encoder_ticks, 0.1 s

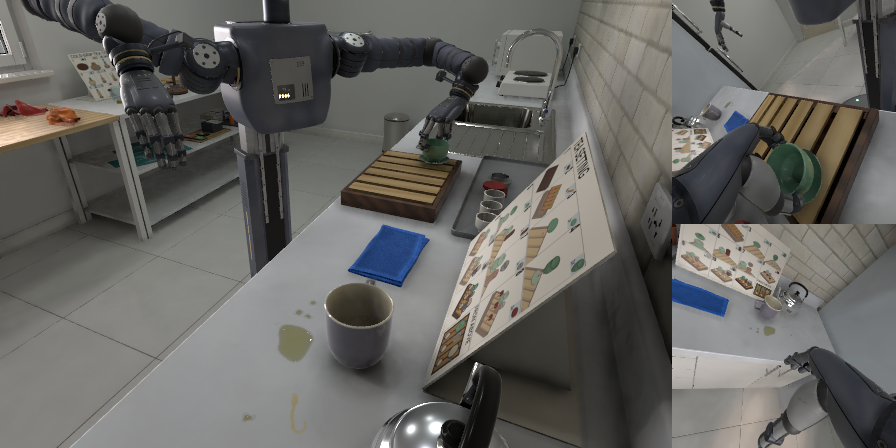R joints 34 123 -31 129 101 -45 26, 388 -412 1125, 0 0 -100, 100 0 0, 96, tips 15 -12 123, 21 106 124, 4 106 125, -13 107 122, -28 104 102. L joints 57 88 -60 116 122 -71 -68, 369 319 999, 0 -1 -100, 0 100 -1, 70, tips 15 -4 124, 24 -88 125, 7 -89 125, -10 -41 61, -22 -41 55. Torso joints 716. Base. Camera 1137 -576 1364, -71 51 -48, 58 82 0
2437,3450,1699,3517,3193,1537,2345,96,15,-12,123,21,106,124,4,106,125,-13,107,122,-28,104,102,2696,3047,1361,3372,3434,1242,1271,70,15,-4,124,24,-88,125,7,-89,125,-10,-41,61,-22,-41,55,716,0,0,2048

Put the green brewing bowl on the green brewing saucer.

2438,3450,1699,3517,3193,1537,2345,96,15,-12,123,21,106,124,4,106,125,-13,107,122,-28,104,102,2695,3048,1360,3373,3433,1244,1270,74,15,-2,124,24,-92,125,7,-92,125,-10,-41,61,-21,-41,54,716,0,0,2048
